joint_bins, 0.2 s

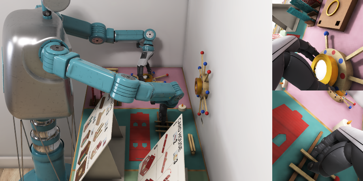R joints 88 48 -105 74 119 -52 -61, 520 -276 19, -11 -11 -99, 28 95 -14, 12, tips 15 33 124, 21 60 125, 4 60 125. L joints 69 7 -38 37 74 -97 -123, 568 100 40, 18 -19 -97, 72 70 0, 75, tips 15 -2 124, 22 -92 125, 4 -92 126. Torso joints 286. Base. Camera -50 -1600 1067, 27 81 -52, 95 -31 1

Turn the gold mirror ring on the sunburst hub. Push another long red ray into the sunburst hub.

128 128 128 128 128 128 128 33 128 128 128 128 128 128 128 128 128 128 128 128 127 128 128 127 200 128 128 128 128 128 128 128 128 128 128 128 128 128
